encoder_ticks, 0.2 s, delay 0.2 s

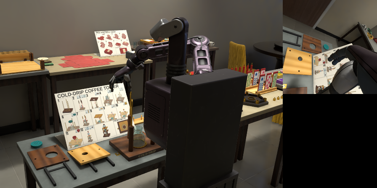R joints 124 40 -115 112 106 -44 10, 469 -38 338, 1 -1 -100, 55 84 0, 71, tips 12 -3 105, 20 81 105, 6 81 105, -8 33 55, -18 33 50. Torso joints 631. Base. Camera -669 634 777, 78 -54 -33, -56 -83 3
3458,2505,740,3317,3258,1553,2163,71,12,-3,105,20,81,105,6,81,105,-8,33,55,-18,33,50,631,0,0,2048

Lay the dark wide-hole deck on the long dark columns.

3458,2504,740,3317,3258,1553,2164,71,12,-3,105,20,81,105,6,81,105,-9,33,54,-18,33,50,631,46,-3,2202
